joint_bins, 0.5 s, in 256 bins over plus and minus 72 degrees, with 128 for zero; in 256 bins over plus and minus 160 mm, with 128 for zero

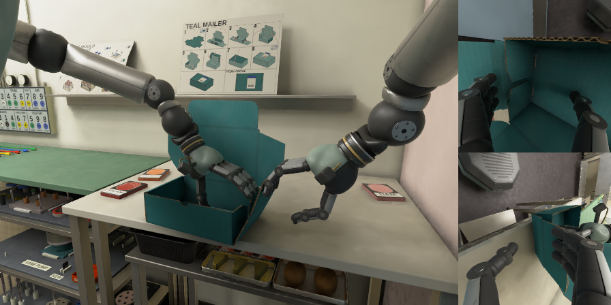R joints 69 83 -91 96 -52 38 23, 437 -366 108, 7 71 -70, 7 70 71, 57, tips 0 -38 145, 23 36 147, 0 37 147, -23 36 147. L joints 80 1 -109 76 -35 7 71, 497 -219 62, -5 -60 -80, 7 80 -60, 122, tips 0 70 145, 23 -70 146, 0 -70 147, -23 -70 147. Torso joints 829. Base. Camera -68 -441 315, 91 35 -21, 36 -93 0

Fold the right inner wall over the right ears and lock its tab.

126 127 127 121 128 131 122 114 128 128 128 128 128 128 128 128 127 128 128 128 128 128 128 128 128 128 128 254 128 127 128 128 128 128 128 128 128 128 128 128 128 128 128 128
